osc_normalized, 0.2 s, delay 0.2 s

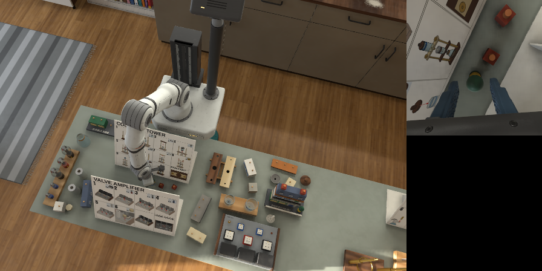R 424 -44 828, -7 11 -99, 86 50 0, 45. Base. Camera 824 285 2474, -39 -7 -92, -24 97 3

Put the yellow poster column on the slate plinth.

[0.002, 0.004, -0.051, -0.001, 0.008, 0.001, 0.96, 0.000, 0.000, 0.000]
